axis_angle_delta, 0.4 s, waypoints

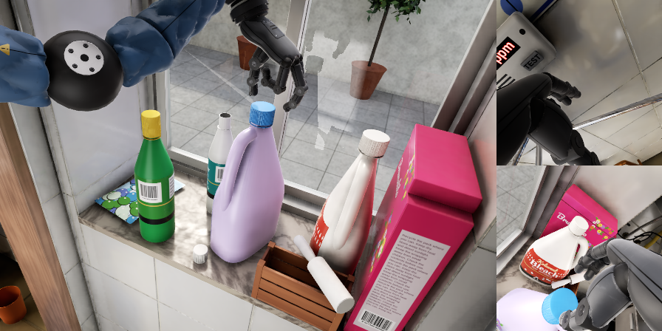R 539 -622 394, 1 3 -100, -11 -99 -3, 60, tips 17 8 123, 27 85 124, 6 85 124, -13 40 67. L 478 250 477, 0 0 -100, -100 0 0, 96, tips 17 13 122, 29 -106 123, 6 -107 125, -18 -107 121. Camera -23 -793 630, 78 28 -56, 40 -91 11

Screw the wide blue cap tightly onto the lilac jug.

right position: 0.7 1.4 -3.1; rotation: -0.09 0.95 0.30 0.1; gripper: 6.0; thumb: 0.0 0.0 0.0; index: 0.0 0.0 0.0; middle: 0.0 0.1 0.0; ring: 0.0 0.1 0.0
left position: 0.1 0.0 0.0; rotation: -0.68 -0.73 -0.06 0.1
